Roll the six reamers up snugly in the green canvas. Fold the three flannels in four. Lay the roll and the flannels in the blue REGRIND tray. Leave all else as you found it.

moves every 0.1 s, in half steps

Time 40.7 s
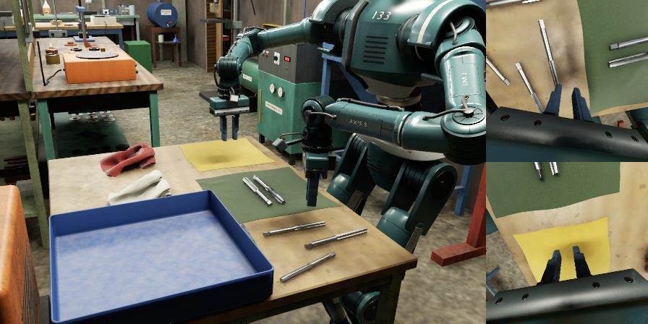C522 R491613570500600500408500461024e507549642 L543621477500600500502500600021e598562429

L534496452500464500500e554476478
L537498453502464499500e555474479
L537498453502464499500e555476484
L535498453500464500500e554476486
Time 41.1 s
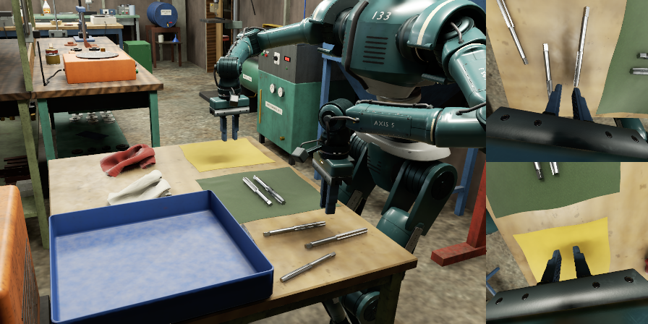C522 R491613570500600500408500461024e507550642 L551620467500600500475500597021e610557425

L534502456499466498500
L527512464500472500500
L520522472500478500500
L512530485
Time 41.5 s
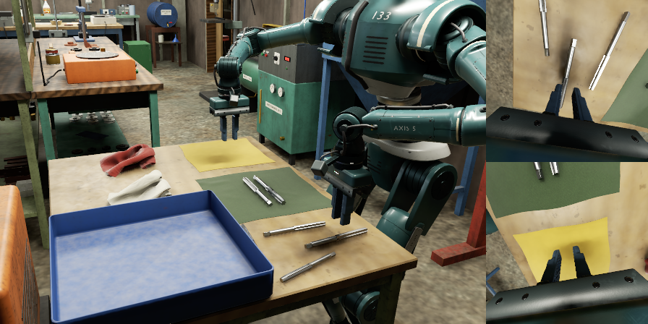C522 R491613570500600500408500461024e507549642 L556623460500600500457500590021e619553423

L504532494500496500500
L500524500
L500512500
hold
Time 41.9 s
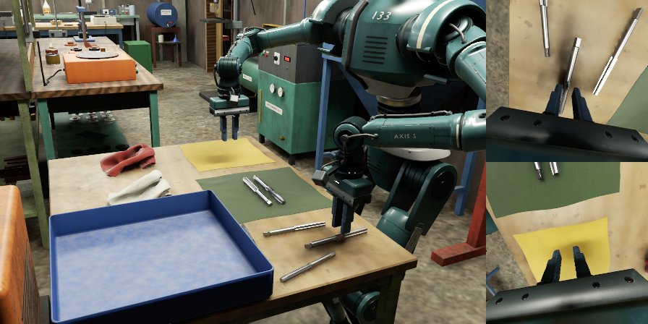C522 R491613570500600500408500461024e507549642 L557627460500600500456500590021e619554424

hold
hold
L500502500500500500507
L500506500
L500512500
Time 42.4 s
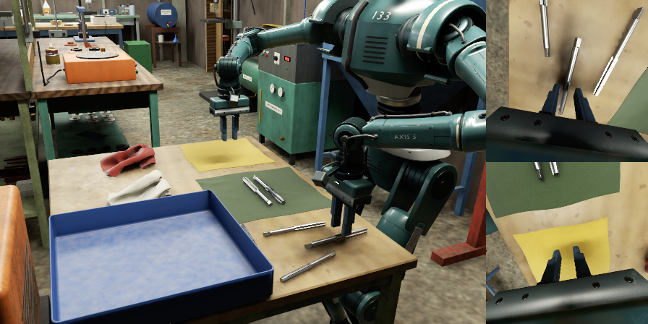C522 R491613570500600500408500461024e507549642 L557628460500600500456500590028e619555424

L500518500
L500520500
L500518500
L500512500
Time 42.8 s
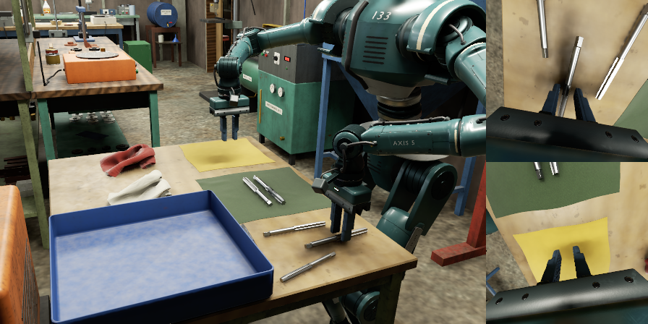C522 R491613570500600500408500461024e507549642 L557631460500600500456500590028e619556424

L498508501
hold
hold
hold
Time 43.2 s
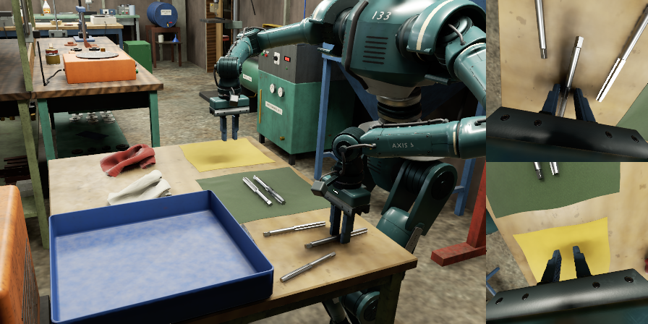C522 R491613570500600500408500461024e507549642 L556633460500600500457500590028e618557425

L500500500500500500472
hold
hold
hold
